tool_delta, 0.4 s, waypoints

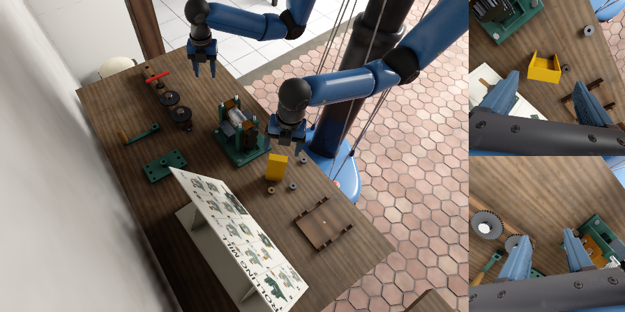R -113 690 781, 0 100 -1, 100 0 -8, 48. L 131 698 461, 0 100 0, 98 0 -21, 80. Base. Camera 880, -1 85 53, 100 1 0

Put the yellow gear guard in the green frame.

R498498501500500500500 L493495554500500500500 B500500500
